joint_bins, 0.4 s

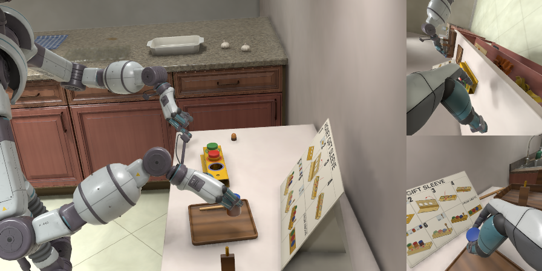R joints 9 33 12 113 9 -66 90, 656 -529 988, 67 23 -71, 33 -94 0, 22, tips 20 26 153, 23 82 154, 9 54 84. L joints 42 43 -45 108 69 -52 -80, 661 97 940, 66 -12 -74, 27 96 8, 74, tips 21 6 153, 22 -122 154, 9 -54 93. Torso joints 556. Camera 331 -1685 1815, 19 87 -45, 97 -25 -7

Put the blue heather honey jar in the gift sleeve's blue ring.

135 124 108 141 131 125 121 15 128 128 128 128 128 128 128 129 125 128 128 128 128 128 128 128 159 128 128 128 128 128 128 128 128 128 128
